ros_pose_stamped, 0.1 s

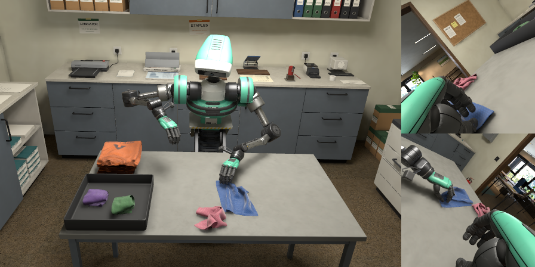R 467 -226 173, 16 15 -98, 72 66 21, 31, tips 15 24 124, 21 70 125, 4 70 125, -13 71 122, -28 72 110. L 622 32 21, 50 -27 -82, -73 38 -57, 8, tips 15 -35 124, 21 -59 125, 4 -58 125, -12 -59 122, -28 -61 109. Base. Camera 2095 -156 1012, -90 4 -44, 3 100 3
right_pose: {position: {x: 0.4669, y: -0.2261, z: 0.1729}, orientation: {x: 0.400, y: 0.910, z: 0.099, w: 0.043}}
right_gripper: {position: 0.0308}
right_thumb: {thumb_x: 0.0147, thumb_y: 0.0242, thumb_z: 0.1241}
right_index: {index_x: 0.0210, index_y: 0.0700, index_z: 0.1253}
right_middle: {middle_x: 0.0039, middle_y: 0.0701, middle_z: 0.1253}
right_ring: {ring_x: -0.0127, ring_y: 0.0706, ring_z: 0.1216}
right_little: {little_x: -0.0275, little_y: 0.0717, little_z: 0.1096}
left_pose: {position: {x: 0.6216, y: 0.0316, z: 0.0211}, orientation: {x: -0.492, y: 0.818, z: -0.256, w: 0.154}}
left_gripper: {position: 0.0085}
left_thumb: {thumb_x: 0.0151, thumb_y: -0.0349, thumb_z: 0.1241}
left_index: {index_x: 0.0210, index_y: -0.0586, index_z: 0.1252}
left_middle: {middle_x: 0.0042, middle_y: -0.0581, middle_z: 0.1252}
left_ring: {ring_x: -0.0125, ring_y: -0.0594, ring_z: 0.1218}
left_little: {little_x: -0.0277, little_y: -0.0614, little_z: 0.1093}
base: {forward: 0.0000, left: 0.0000, turn_left: 0.000}

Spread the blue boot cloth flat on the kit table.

right_pose: {position: {x: 0.4672, y: -0.2261, z: 0.1729}, orientation: {x: 0.400, y: 0.910, z: 0.099, w: 0.043}}
right_thumb: {thumb_x: 0.0149, thumb_y: 0.0239, thumb_z: 0.1241}
right_index: {index_x: 0.0209, index_y: 0.0692, index_z: 0.1253}
right_ring: {ring_x: -0.0127, ring_y: 0.0707, ring_z: 0.1215}
right_little: {little_x: -0.0274, little_y: 0.0711, little_z: 0.1096}
left_pose: {position: {x: 0.5918, y: 0.0242, z: 0.0186}, orientation: {x: -0.476, y: 0.830, z: -0.253, w: 0.140}}
left_gripper: {position: 0.0135}
left_thumb: {thumb_x: 0.0152, thumb_y: -0.0295, thumb_z: 0.1252}
left_index: {index_x: 0.0210, index_y: -0.0578, index_z: 0.1254}
left_ring: {ring_x: -0.0125, ring_y: -0.0593, ring_z: 0.1218}
left_little: {little_x: -0.0276, little_y: -0.0619, little_z: 0.1094}
base: {forward: 0.0001, left: -0.0002, turn_left: 0.000}
